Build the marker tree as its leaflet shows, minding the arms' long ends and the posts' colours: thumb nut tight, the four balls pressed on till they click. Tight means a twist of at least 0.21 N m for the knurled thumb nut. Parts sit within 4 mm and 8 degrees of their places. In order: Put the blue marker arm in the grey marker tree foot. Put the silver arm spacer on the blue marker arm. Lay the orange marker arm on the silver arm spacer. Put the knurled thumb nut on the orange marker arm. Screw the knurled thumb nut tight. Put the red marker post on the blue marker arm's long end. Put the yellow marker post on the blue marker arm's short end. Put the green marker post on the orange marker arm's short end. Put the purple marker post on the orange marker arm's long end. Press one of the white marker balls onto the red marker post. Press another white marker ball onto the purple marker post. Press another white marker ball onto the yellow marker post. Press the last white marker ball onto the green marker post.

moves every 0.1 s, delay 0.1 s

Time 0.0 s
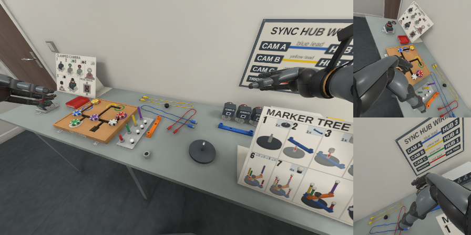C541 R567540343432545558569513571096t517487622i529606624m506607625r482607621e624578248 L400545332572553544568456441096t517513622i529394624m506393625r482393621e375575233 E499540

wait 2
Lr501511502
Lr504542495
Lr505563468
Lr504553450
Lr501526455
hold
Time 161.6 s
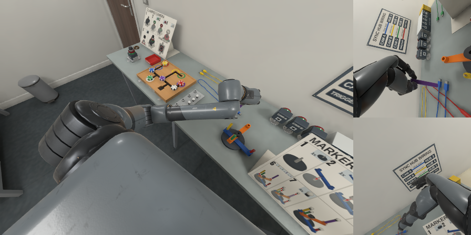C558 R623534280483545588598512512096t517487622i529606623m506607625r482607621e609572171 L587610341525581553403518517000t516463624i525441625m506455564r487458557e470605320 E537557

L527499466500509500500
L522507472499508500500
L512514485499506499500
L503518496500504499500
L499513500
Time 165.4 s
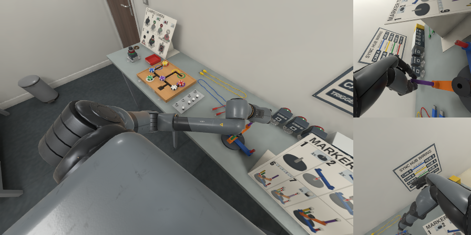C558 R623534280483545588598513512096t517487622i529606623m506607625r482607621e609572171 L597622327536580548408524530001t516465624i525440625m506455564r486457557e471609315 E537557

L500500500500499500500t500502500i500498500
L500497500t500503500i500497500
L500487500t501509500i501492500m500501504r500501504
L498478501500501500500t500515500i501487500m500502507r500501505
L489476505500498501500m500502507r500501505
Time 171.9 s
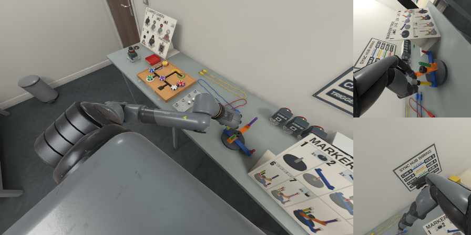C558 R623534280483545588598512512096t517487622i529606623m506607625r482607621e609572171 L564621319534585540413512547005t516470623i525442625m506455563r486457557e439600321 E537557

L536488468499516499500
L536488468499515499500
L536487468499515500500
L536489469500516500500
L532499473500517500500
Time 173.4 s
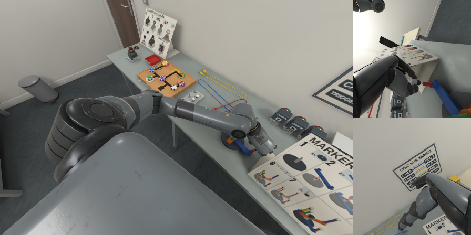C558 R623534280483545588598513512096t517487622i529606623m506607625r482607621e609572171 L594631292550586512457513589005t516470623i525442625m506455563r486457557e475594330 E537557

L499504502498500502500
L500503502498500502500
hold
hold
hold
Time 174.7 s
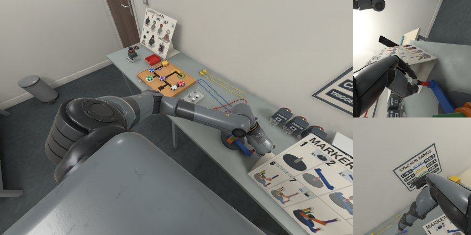C558 R623534280483545588598513512096t517487622i529606623m506607625r482607621e609572171 L593634293548587510456514589005t516471623i525442625m506455563r486457557e475594329 E537557

L500504500
L500504500
L500504500
hold
hold
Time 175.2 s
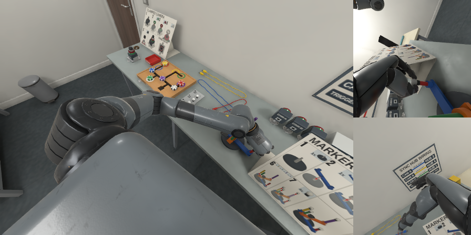C558 R623534280483545588598512512096t517487622i529606623m506607625r482607621e609572171 L594635293549587511456514589005t516470623i525442625m506455563r486457557e475595329 E537557

L500500500500500500500
hold
hold
hold
L500500500
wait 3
L500502500t503492498i499509497
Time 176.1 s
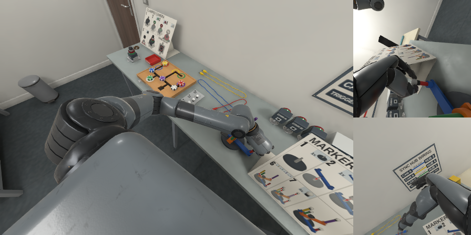C558 R623534280483545588598513512096t517487622i529606623m506607625r482607621e609572171 L593635293549587511456514589005t516470623i525442625m506455563r486457557e475595329 E537557

L500504500500499501500t501498499i500503499
Lt500501500i500499500
Lt500501500i500498500
L500499500500499499500t500503500i501497500
L499497500t500503500i500497500
L499488500500500500500t500507500i501491500m500501504r500501504
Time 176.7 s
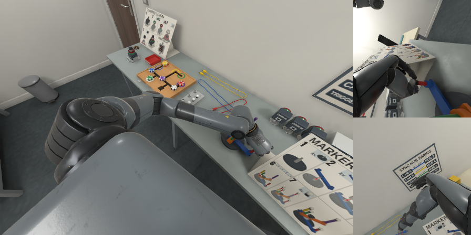C558 R623534280483545588598513512096t517487622i529606623m506607625r482607621e609572171 L593636293548587511455513588007t516472623i525440625m506455563r486457557e475595328 E537557

L499478502t500512500i501486500m500502507r500502506
L494473507500496500500t500509500m500501508r500502507
L487474515500490500500t501504500m500500506r500501505
L477485526500486500500m500499505r500500504
L469497534501485499500
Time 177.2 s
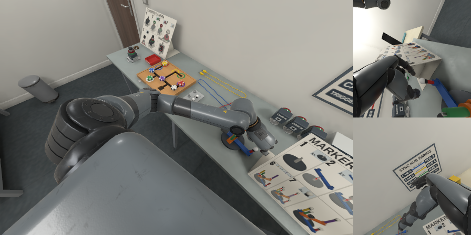C558 R623534280483545588598513512096t517487622i529606623m506607625r482607621e609572171 L589624298547587516447513583024t517482623i526426625m506456572r487460564e467593331 E537557

L466503538501485499500m500500502r500500502
L466504540501486500500
L467505539501486500500
L467505539501486500500
L467504539501485500500
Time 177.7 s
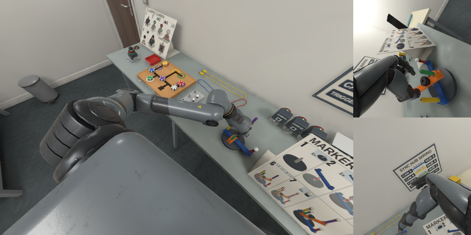C558 R623534280483545588598513512096t517487622i529606623m506607625r482607621e609572171 L573625317542586528428513568024t517482623i526425625m506456575r487460567e449593330 E537557

L466504540501485500500
L466504540501486500500
L467504540501486500500e470496487
L467504539501485500500
L467504539501485500500
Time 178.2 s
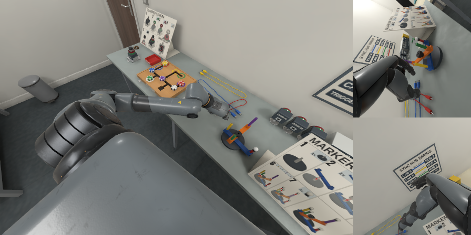C558 R623534280483545588598513512096t517487622i529606623m506607625r482607621e609572171 L553628341532586541411513544024t517482623i526425625m506456575r487460567e427590323 E537557

L467503540501485500500
L467504540501485500500
L467504540501485500500
L467504540502486500500
L467505540501485500500
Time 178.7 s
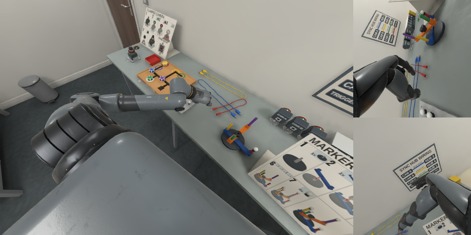C558 R623534280483545588598513512096t517487622i529606623m506607625r482607621e609572171 L536629361521585548403513520024t517482623i526425625m506456575r487460567e418587319 E537557

L469507538501485500500
L478519527501485500500
L488532516502486500500
L496533505501490500500
L500526500501494500500
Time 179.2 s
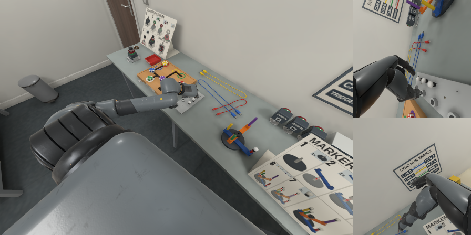C558 R623534280483545588598512512096t517487622i529606623m506607625r482607621e609572171 L522638378508584553401513493024t517482623i526425625m506456575r487460567e416593311 E537557

L502514499
hold
L500500499
hold
L500501500t500498500i500503500
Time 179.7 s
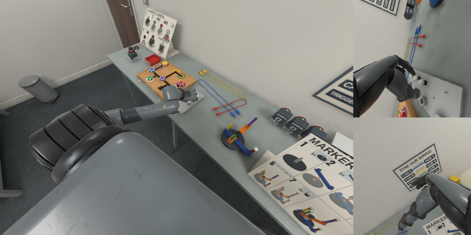C558 R623534280483545588598512512096t517487622i529606623m506607625r482607621e609572171 L522645378505584554402513488024t517482623i526425625m506456575r487460567e419599307 E537557

L500507500t500496500i500505500
L499512500
L499513500t500496500i500505500
L500510500i500505500
L500506500t500497500i500505500
